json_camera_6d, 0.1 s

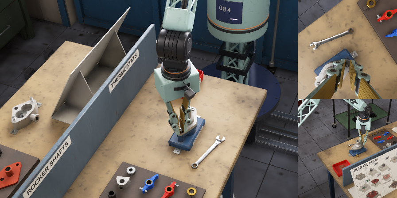R 103 90 1646, 9 72 69, -93 30 -20, 12. Camera 1296, -9 -72 -68
{"arm": {"position": [0.103, 0.090, 1.646], "rotation": [0.350, 0.622, -0.700, -0.933, 0.302, -0.198], "gripper": 0.012}}

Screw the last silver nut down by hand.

{"arm": {"position": [0.103, 0.090, 1.646], "rotation": [-0.016, 0.687, -0.727, -0.997, 0.048, 0.068], "gripper": 0.022}}
